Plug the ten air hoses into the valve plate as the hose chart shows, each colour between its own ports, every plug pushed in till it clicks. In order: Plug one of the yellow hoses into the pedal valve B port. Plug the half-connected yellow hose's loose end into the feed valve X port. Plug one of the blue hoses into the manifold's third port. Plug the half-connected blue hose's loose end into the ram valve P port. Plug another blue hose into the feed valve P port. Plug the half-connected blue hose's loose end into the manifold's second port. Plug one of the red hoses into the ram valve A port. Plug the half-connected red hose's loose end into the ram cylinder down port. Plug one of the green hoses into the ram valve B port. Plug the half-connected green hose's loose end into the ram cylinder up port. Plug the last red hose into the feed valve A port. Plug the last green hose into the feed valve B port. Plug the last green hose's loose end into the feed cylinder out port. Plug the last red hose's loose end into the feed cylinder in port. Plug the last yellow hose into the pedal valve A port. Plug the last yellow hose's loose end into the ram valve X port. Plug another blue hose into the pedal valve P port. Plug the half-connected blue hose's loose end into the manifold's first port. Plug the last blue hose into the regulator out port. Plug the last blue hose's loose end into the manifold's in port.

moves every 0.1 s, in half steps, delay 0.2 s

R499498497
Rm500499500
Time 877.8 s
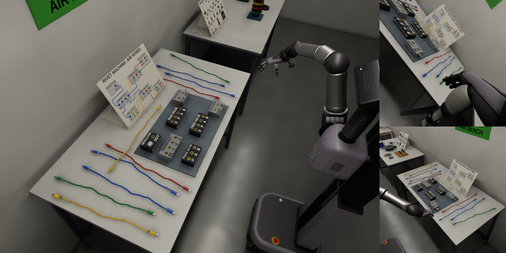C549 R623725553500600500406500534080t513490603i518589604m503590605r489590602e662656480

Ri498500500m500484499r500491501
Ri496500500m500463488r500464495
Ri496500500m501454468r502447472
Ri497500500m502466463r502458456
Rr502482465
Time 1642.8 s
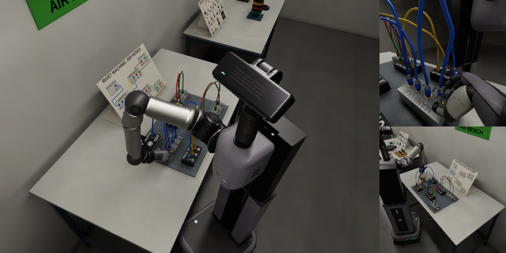C549 R484762440518566573598497478003t515527591i516548592m506537553r492536547e462664421

R500510500
R500514500
hold
hold
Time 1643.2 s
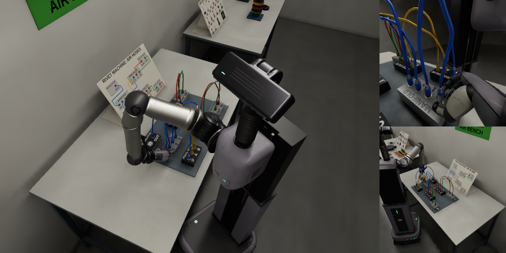C549 R484762440518566573598497478003t516527591i516548592m506537553r492536547e462665421

R500504500500500500500
hold
hold
R497510501500516500500
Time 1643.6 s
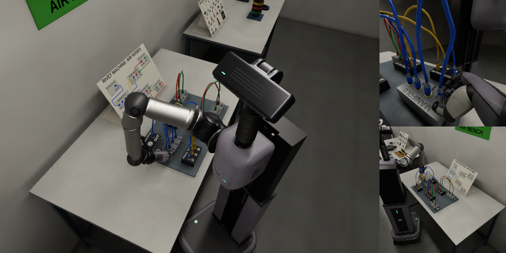C549 R484763440518566573598497478003t516527591i516548592m506537553r492536547e461665421

R496516500500532500500
R495516501500544500500
R495514501500548500500
R495512501499548502500
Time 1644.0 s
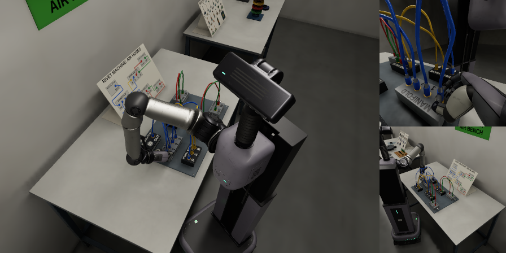C549 R484764439526565571595497469002t518528591i516548592m506537553r492536547e461667425

R495510501499544502500
R497510501499518502500
R497510501500488500500
R500510500502464501500
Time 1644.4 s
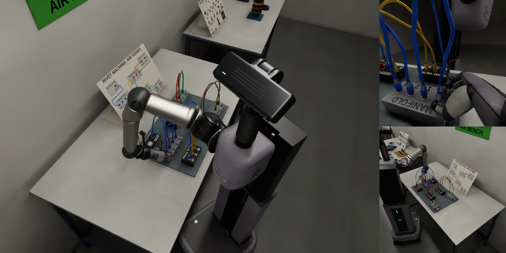C549 R484764439544566561583496444002t519528590i516548592m506537553r492536547e462668433

R500510500502458501500
R500510500499468502500
R499510502499482502500
hold
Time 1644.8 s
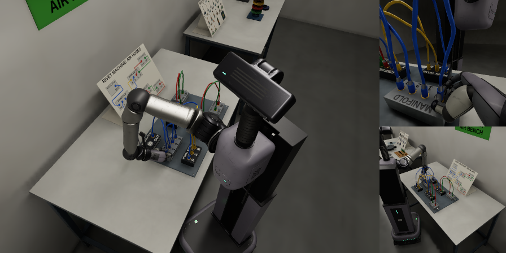C549 R484765439531565569592497462002t519528590i516548592m506537553r492536547e461668426

hold
hold
hold
R497512501500484500500
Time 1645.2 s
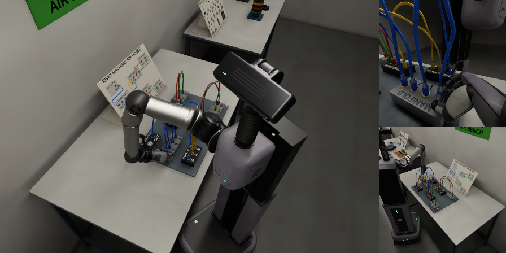C549 R484765439529566570593497465002t519528590i516548592m506537553r492536547e461667425

R497514501500474500500
R495516501500486500500
R495512501499514502500
R493510500499536502500
R493508500499546502500t500525481
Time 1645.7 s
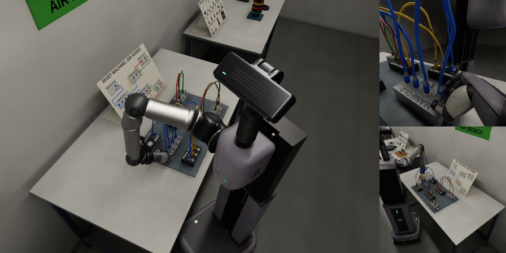C549 R484766440523565572596496473002t519528590i516548592m506537553r492536547e460668423

R495510501499548502500
R496510500500544500500
R498510499502518501500
R498510499502492501500
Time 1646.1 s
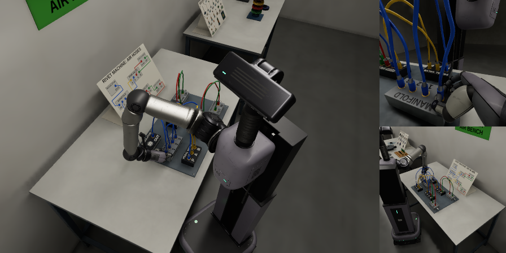C549 R484766440540566564587496450002t518528590i516549592m506537553r492536547e462669432

R499510497501482503500
R498510499499486502500
hold
hold
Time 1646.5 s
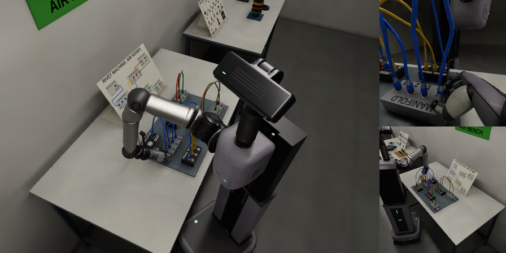C549 R484766440539566565587497451002t519528590i516548591m506537553r492536547e461669430

hold
R498504499t499515492i502485491
R501500498t500501500i500499500
R501498498t500498500i500501500
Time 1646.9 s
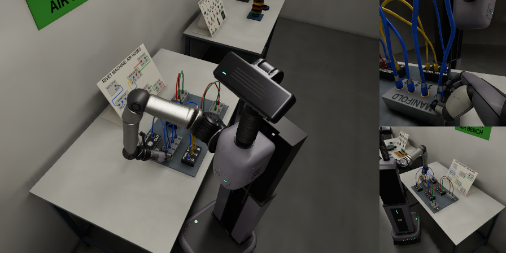C549 R484766439538566565588496452002t519528590i516548591m506537553r492536547e461669430

R499496497t500497500i499503500
R495494485t500496500i499504500
R486492469t499493500i499508500m500499502r500499502
R475492448t497494500i499508500m500500505r500498505
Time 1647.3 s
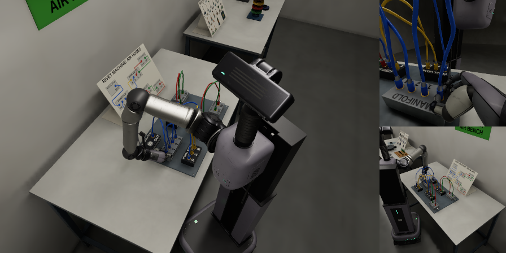C549 R484765439538566565588497452007t519525590i515551592m506537553r492536547e461668429

R466492432t496497500m500500506r500498505
R463492428t496499500m500500505r500499505
R468494435m500500505r500500504
R479496456
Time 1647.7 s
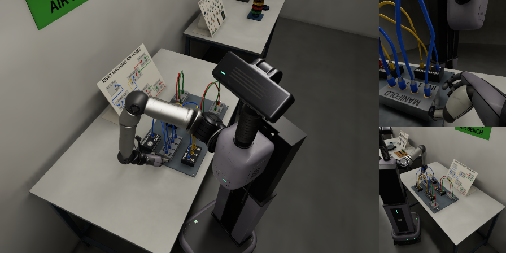C549 R478764429538566565588497452016t516520590i515559592m506537559r492534552e460669425

Rt499500500r500500502
hold
hold
hold
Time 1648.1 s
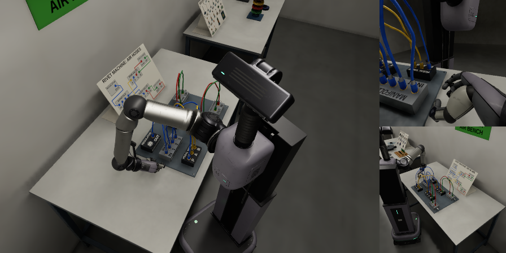C549 R476764424538566565588497452016t514519590i514559592m506537562r492534555e460670422

hold
hold
R500500500
hold
hold
R502498501
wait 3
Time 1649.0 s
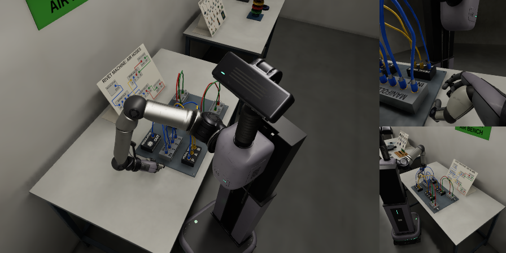C549 R475764424538566565588497452016t514519590i514559592m506537562r492534555e460670422

R496484484t499492500i498508499
R490466466t499486505i498517507
R483438446t499483511i498521514
R481418438t500481512i500520511
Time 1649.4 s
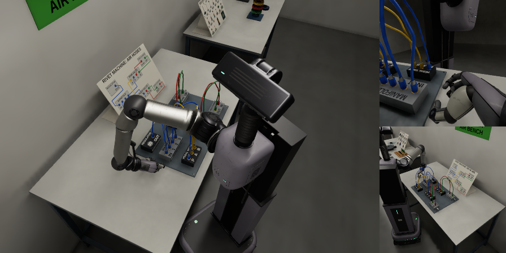C549 R475762422538566565588497452027t513513592i513567594m506537562r492534555e460669421

R481402433t502484507
R484394435t500489502i501505499
R488390437
R489390440
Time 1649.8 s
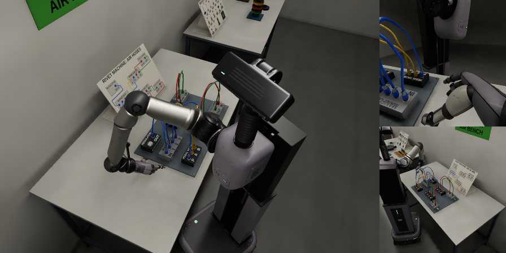C549 R471745411538566565588497452059t514490603i513588604m506537562r492534555e464660419

R493394445i500501500
R493402452
R495418460
R497436470
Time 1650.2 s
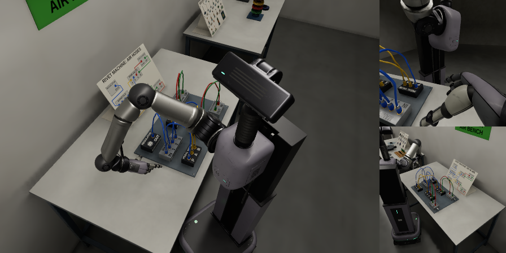C549 R469730402538566565588497452061t513490603i513590604m506537562r492534555e469651418

R499460481
hold
hold
hold
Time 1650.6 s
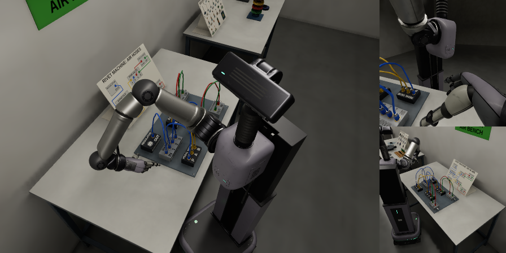C549 R469721399538566565588497452061t513490603i513589604m506537562r492534555e471647417

hold
hold
hold
hold
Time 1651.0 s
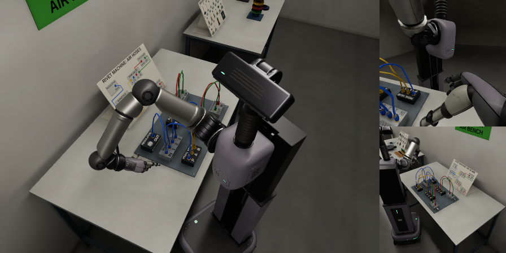C549 R469721399538566565588497452061t513490603i513589604m506537562r492534555e471647417

hold
hold
hold
hold
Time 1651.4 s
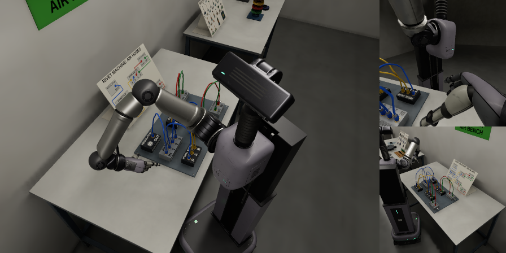C549 R469721399538566565588497452061t513490603i513589604m506537562r492534555e471647417

done
